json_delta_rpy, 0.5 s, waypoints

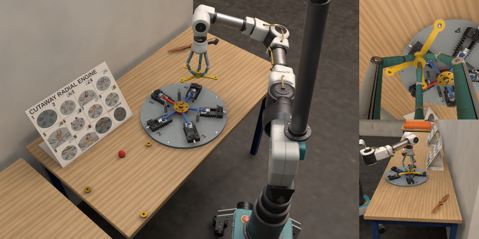R 420 -528 142, 1 -1 -100, 5 100 -1, 22, tips 0 -16 199, 15 9 199, -16 9 199. Base. Camera 273 819 1346, 12 -64 -76, -99 -17 -1

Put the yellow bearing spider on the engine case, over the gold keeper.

{"arm": {"position": {"x": 40.6, "y": 144.9, "z": -7.4}, "rotation": {"roll": 0.6, "pitch": 0.5, "yaw": -26.9}, "grip": 0.05, "thumb": {"thumb_x": 0.0, "thumb_y": 15.4, "thumb_z": -5.5}, "index": {"index_x": -21.2, "index_y": -12.7, "index_z": -8.9}, "middle": {"middle_x": 21.5, "middle_y": -12.5, "middle_z": -8.9}}, "base": {"forward": 0.0, "left": -0.3, "turn_left": 0.0}}
